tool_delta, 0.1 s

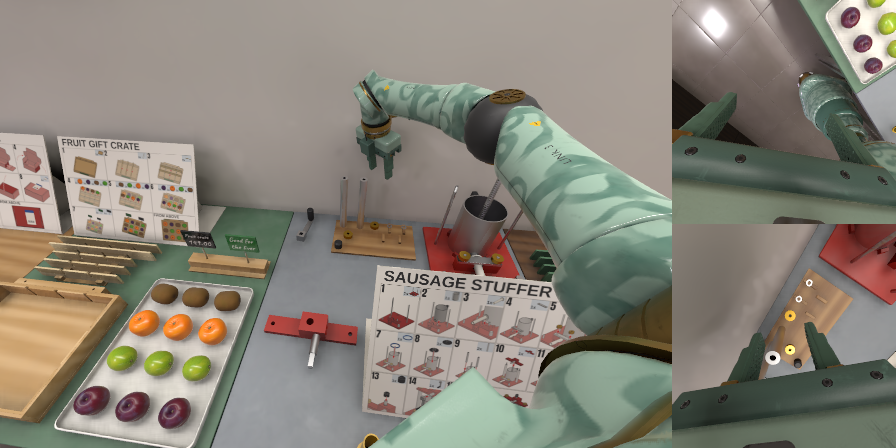R 121 399 632, 19 97 15, 61 0 -79, 50. L -511 282 -79, 0 100 1, 87 0 49, 110. Base. Camera 625, 0 69 72, 100 0 0

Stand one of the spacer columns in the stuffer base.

R486489495 L500500500 B500500500
